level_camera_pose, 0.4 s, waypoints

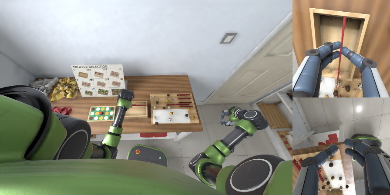R 534 743 240, 0 100 0, -6 0 -100, 13, tips 0 -16 145, 12 15 147, -12 15 147. L -140 813 395, -7 99 -10, -4 10 99, 0, tips 0 8 145, 12 -8 146, -12 -8 146. Base. Camera 1709, 0 87 49, 100 0 0
R633686310500600500494500400013t500500500i500500500m500500500 L465703349493599490496510599000t500500500i500500500m500500500 B500500500

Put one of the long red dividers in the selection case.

R633686310500600500494500400014t500500501 L465704349493599490496510599000t500491495i500508497m500508497
